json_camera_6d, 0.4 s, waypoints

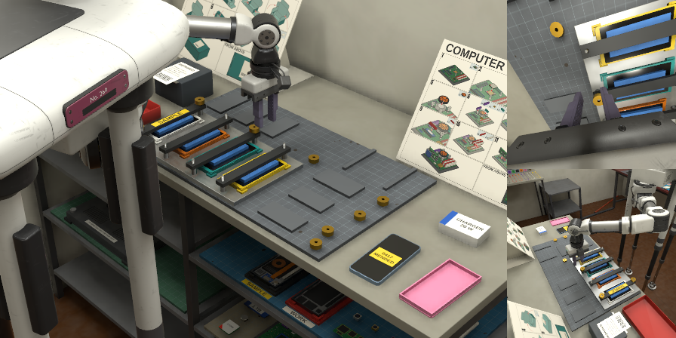R 28 -119 1999, 1 84 55, -73 38 -57, 32. Base. Camera 1929, -2 -84 -54
{"arm": {"position": [0.028, -0.119, 1.999], "rotation": [0.682, 0.392, -0.617, -0.731, 0.381, -0.566], "gripper": 0.032}, "base": [0.000, 0.000, 0.000]}

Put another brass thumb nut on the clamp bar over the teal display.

{"arm": {"position": [0.104, -0.098, 1.963], "rotation": [0.942, 0.169, -0.289, -0.334, 0.512, -0.791], "gripper": 0.032}, "base": [0.000, 0.000, 0.000]}
